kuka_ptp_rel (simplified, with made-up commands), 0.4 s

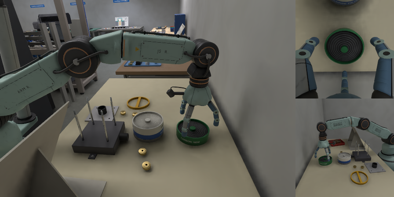R joints -6 48 40 -1 82 -47, 643 71 61, -1 0 -100, 59 81 0, 139, tips 0 -78 147, 67 39 147, -67 38 147. Torso joints 168. Base. Camera 500 -430 431, -4 88 -47, 100 2 -5

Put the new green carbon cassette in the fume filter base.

PTP_REL {A1 0.04, A2 0.35, A3 4.66, A4 -0.01, A5 -5.02, A6 0.05}
GRIP(108.6)
SET_thumb({thumb_x 0.0, thumb_y 13.6, thumb_z 0.2})
SET_index({index_x -15.2, index_y -7.9, index_z 0.6})
SET_middle({middle_x 15.5, middle_y -8.3, middle_z 0.3})
